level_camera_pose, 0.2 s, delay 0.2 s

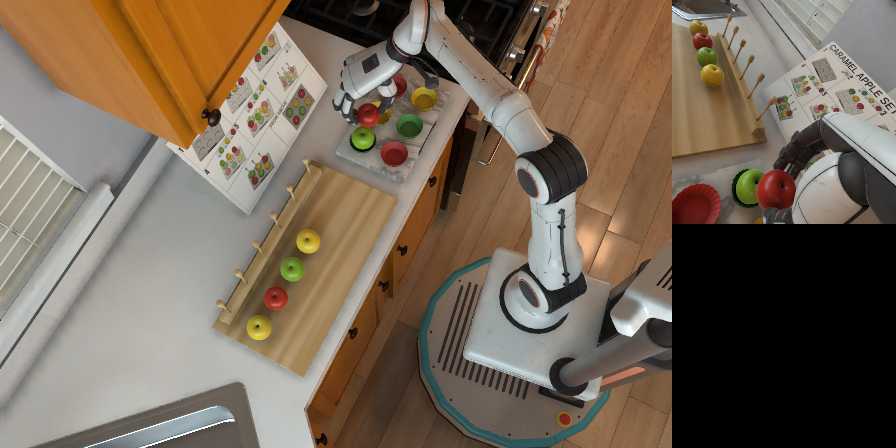R -32 1332 789, -1 100 -1, -97 -2 -23, 48, tips 21 32 177, 34 102 178, 9 100 178, -14 60 80, -31 59 72. Base. Camera 1460, -8 93 35, 100 8 0
R492833447499600499403498477048t500500500i500500500m500500500r500500500l500500500 B500500500

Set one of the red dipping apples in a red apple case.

R503833470499600500403499475033t501509499i499495499m500498498l501500500
